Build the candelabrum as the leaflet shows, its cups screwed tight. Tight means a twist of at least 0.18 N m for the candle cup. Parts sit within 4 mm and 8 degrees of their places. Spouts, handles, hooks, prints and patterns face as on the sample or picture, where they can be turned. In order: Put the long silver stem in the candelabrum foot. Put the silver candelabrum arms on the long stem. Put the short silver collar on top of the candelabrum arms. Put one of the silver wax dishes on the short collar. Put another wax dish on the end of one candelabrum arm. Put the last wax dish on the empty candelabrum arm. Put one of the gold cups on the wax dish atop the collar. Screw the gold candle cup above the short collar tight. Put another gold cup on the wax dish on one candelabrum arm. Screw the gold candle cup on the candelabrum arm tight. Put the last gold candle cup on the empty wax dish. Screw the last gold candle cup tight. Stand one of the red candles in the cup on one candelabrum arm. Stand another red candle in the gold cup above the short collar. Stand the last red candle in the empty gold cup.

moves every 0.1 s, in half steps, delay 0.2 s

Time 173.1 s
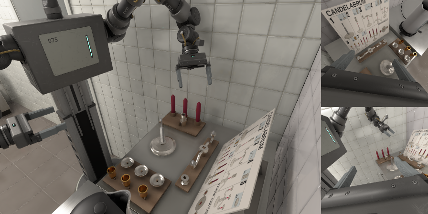C533 R412580374573507568568505427110e308598352 L531580419508573432401501488110e488486447

hold
L508498495
R500500500 L521494485503498499500
L541488469504496498500
L557482451505494496500
L565474435503492495500
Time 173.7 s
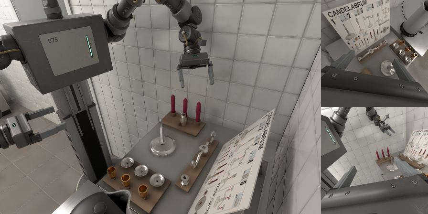C533 R412580374573507568568505427110e308598352 L534579417509574433401501488110e488487447

L568466422503490495500
L562458414502490494500e486520474
L552452407500490493500e484520473
L540448403497490493500e480524471
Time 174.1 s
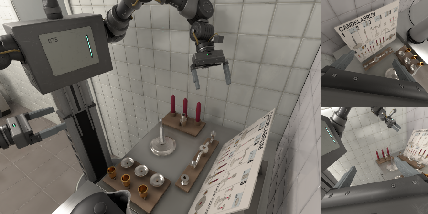C533 R412580374573507568568505427110e308598352 L548573403515575436402504482110e486489444

L531446399494490494500e483522475
L518446397493492493500
L509444397492492495500
L499442397489492495500e484516480
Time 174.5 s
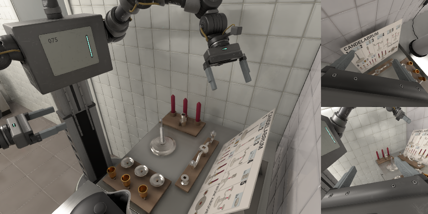C533 R412580374573507568568505427110e308599352 L555563383522574436403508476110e483494439

L489442398488494497500e484518480
L477444398488496497500e483516482
L467444399487496499500e485516483
L459444403486496500500e482516484
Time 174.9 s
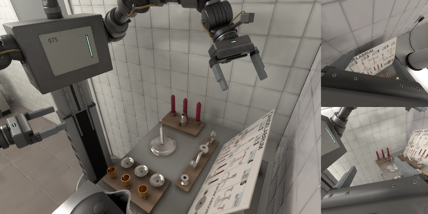C533 R412580374573507568568505427110e308598352 L555551362527568432405508471110e481497435

L453446406483498501500e483518482
L444450410483500501500
L439452414483500504500
L439456424485500505500
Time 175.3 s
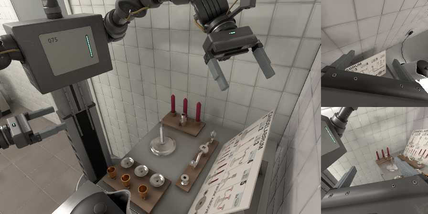C533 R412580374573507568568505427110e308598352 L547542345528562427405505468110e478500432

L445462437488500504500
L458474457491502504500
L472484473
L487492487496500500500
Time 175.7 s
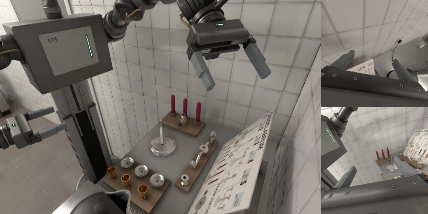C533 R412580374573507568568505427110e308598352 L534532327526555421405499468110e476502430

hold
hold
hold
hold
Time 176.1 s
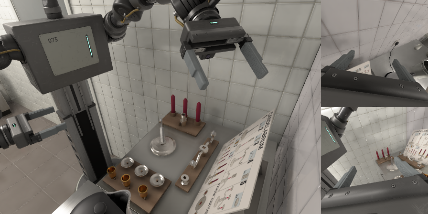C533 R412580374573507568568505427110e308598352 L531531325526553419405498468110e475502429

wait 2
B500500504
B500500516
B500500533
R505500503 L506500506 B500500548
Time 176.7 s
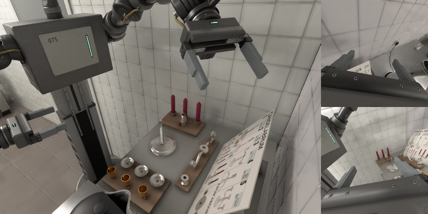C533 R412580374573507568568505427110e308598352 L531531325526553419405498468110e475502429

L509500508 B500500559
L507500507 B500500567
B500500571
R499498502 B500500571
